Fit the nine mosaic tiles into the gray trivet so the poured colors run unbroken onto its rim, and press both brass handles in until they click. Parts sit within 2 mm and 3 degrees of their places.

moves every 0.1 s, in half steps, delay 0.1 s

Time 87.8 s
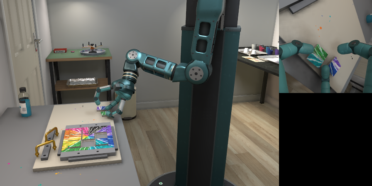C519 R463603498431571489452465580051t500466638i529517638m471517638e556561493

R500508500
hold
hold
R500502500498500500500t500505498i495497498m504498498
R500504500496500500500
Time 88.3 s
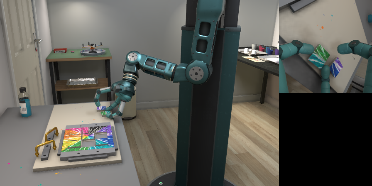C519 R463604498430571489452465580051t500467638i529517638m471517638e555561493

R500504500
R500504498496500500500i496498499m503498499
Rt500497501i499499499m502499499
Rt500499500i497498498m504497498
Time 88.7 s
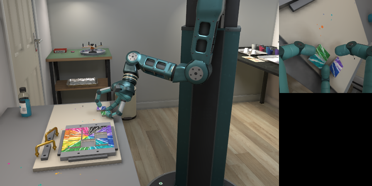C519 R463604499431571488452466581042t500470637i524514636m473516637e555561493

Rt500501500i497498498m505497498
Rt500504498i495497499m507496498
hold
R500494498500500502500
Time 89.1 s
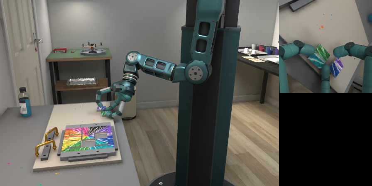C519 R463604499431571488452466581039t500469637i520512634m475515636e555561493

R501482492502500506500
R498474474505500506500m505497498
R496472452508500505500t500503499i501501501m504498499
R494476423508500503500
